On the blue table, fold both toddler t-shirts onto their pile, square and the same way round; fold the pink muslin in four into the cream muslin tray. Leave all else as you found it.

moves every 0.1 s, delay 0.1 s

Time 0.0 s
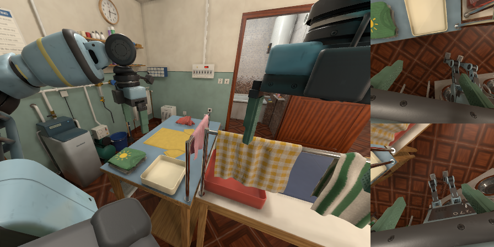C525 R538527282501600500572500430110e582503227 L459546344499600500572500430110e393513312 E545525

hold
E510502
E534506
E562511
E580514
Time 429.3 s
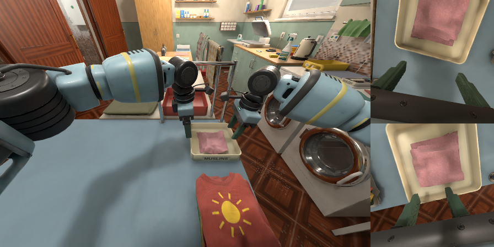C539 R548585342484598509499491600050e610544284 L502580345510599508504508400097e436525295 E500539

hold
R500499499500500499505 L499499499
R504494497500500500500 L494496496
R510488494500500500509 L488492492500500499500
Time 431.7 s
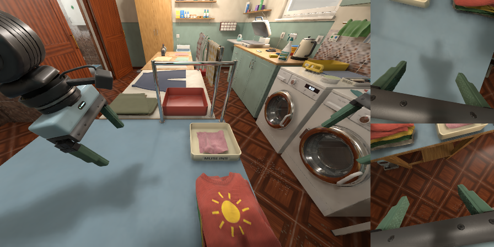C539 R599557302477596514503486599096e645540235 L455557302523596515504514401097e374519260 E500539

hold
hold
hold
hold
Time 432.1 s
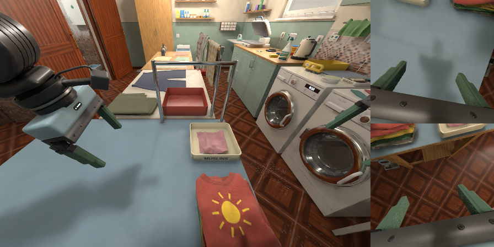C539 R600557302477596514503486599096e645540235 L454557301523596514504514401097e374518260 E500539

hold
hold
hold
hold
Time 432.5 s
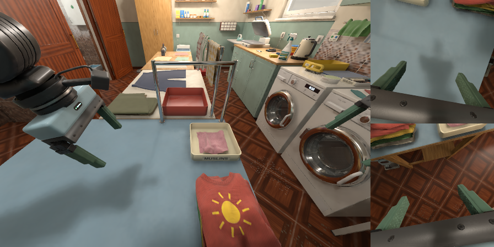C539 R600557302477596514503486599096e645540235 L454557301523596514504514401097e374518260 E500539

hold
hold
hold
hold
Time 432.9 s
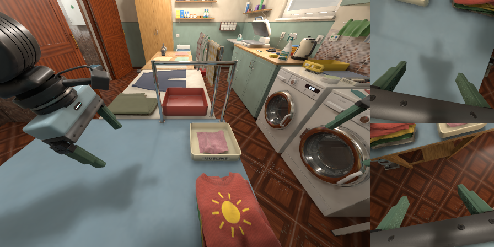C539 R600557302477596514503486599096e645540235 L454557302523596514504514401097e374518260 E500539

done
